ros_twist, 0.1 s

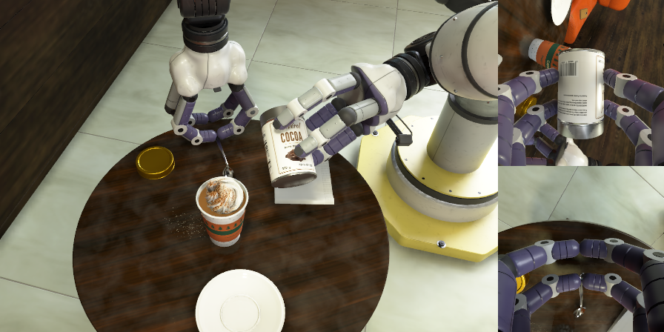R 715 -287 499, 0 -1 -100, -94 34 0, 0, tips 29 -13 211, 29 10 211, -29 14 210, -29 -13 210. L 710 -50 643, 98 -13 -15, 19 33 93, 68, tips 29 46 234, 29 -47 234, -29 -47 234, -29 47 235. Camera 1125 325 1228, -42 -50 -76, -77 64 0

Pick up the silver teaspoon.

right_twist: {linear: {x: -0.003, y: 0.004, z: -0.053}, angular: {x: 0.00, y: 0.00, z: 0.00}}
right_gripper: {position: 0.000}
right_thumb: {thumb_x: 0.000, thumb_y: 0.000, thumb_z: 0.000}
right_index: {index_x: 0.000, index_y: 0.000, index_z: 0.000}
right_middle: {middle_x: 0.000, middle_y: 0.000, middle_z: 0.000}
right_ring: {ring_x: 0.000, ring_y: 0.000, ring_z: 0.000}
left_twist: {linear: {x: 0.000, y: 0.001, z: 0.000}, angular: {x: 0.00, y: 0.00, z: 0.00}}
left_gripper: {position: 0.053}
left_thumb: {thumb_x: 0.000, thumb_y: 0.000, thumb_z: 0.000}
left_index: {index_x: 0.000, index_y: 0.000, index_z: 0.000}
left_middle: {middle_x: 0.000, middle_y: 0.000, middle_z: 0.000}
left_ring: {ring_x: 0.000, ring_y: 0.000, ring_z: 0.000}
